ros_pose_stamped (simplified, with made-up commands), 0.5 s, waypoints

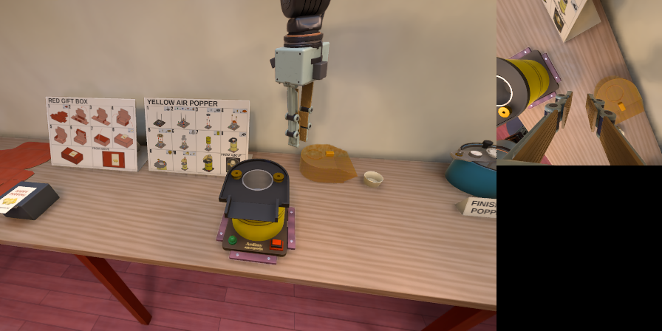R 791 295 197, -6 -6 -100, 82 -58 -2, 33. Base. Camera 202 349 545, 77 13 -62, 14 -99 -3
pose: {position: {x: 0.7909, y: 0.2954, z: 0.1972}, orientation: {x: 0.887, y: 0.461, z: -0.042, w: 0.012}}
gripper: {position: 0.0328}
base: {forward: 0.0000, left: 0.0000, turn_left: 0.000}

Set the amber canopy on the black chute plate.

pose: {position: {x: 0.8687, y: 0.1961, z: 0.1530}, orientation: {x: 0.711, y: 0.700, z: -0.046, w: 0.045}}
base: {forward: 0.0001, left: 0.0000, turn_left: 0.000}
